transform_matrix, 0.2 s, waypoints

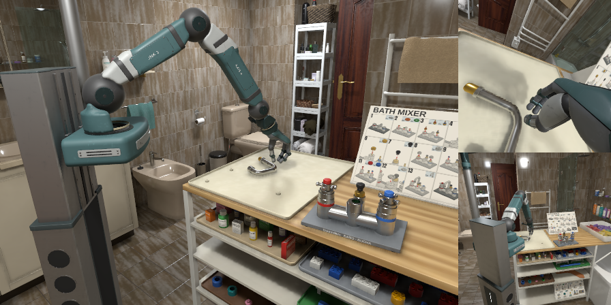R 622 218 941, -13 7 -99, 98 18 -11, 9, tips 16 34 124, 24 58 125, 6 60 124. Base. Camera 357 -924 1359, 6 95 -31, 100 -8 -4
matrix: -0.172 0.977 -0.128 0.622 0.980 0.183 0.074 0.218 0.095 -0.112 -0.989 0.941; gripper: 0.009; thumb: 0.016 0.034 0.124; index: 0.024 0.058 0.125; middle: 0.006 0.060 0.124
base: 0.000 0.000 0.000

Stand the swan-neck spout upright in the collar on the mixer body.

matrix: -0.200 0.973 -0.115 0.628 0.976 0.208 0.057 0.219 0.080 -0.101 -0.992 0.924; gripper: 0.004; thumb: 0.016 0.037 0.125; index: 0.024 0.055 0.126; middle: 0.006 0.057 0.125
